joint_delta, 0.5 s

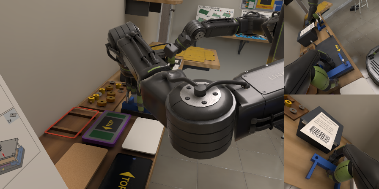R joints 52 85 -62 122 54 -58 51, 431 -368 18, -1 0 -100, 100 -7 -1, 15, tips 14 32 124, 24 62 126, 6 63 125, -10 42 56, -22 41 51. L joints 68 32 -66 94 98 -75 -32, 437 37 37, -13 0 -99, 1 100 0, 34, tips 15 -22 125, 23 -71 126, 7 -72 125, -10 -40 66, -22 -39 60. Torso joints 332. Base. Camera 330 717 327, 15 -92 -35, -98 -20 10

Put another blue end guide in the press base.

R556464560643490232726485t502518494i498490497m499492496r499502499l500500500 L483659514733290596936550t500525500i500475500m500475500r500500500l501501500 B500500500
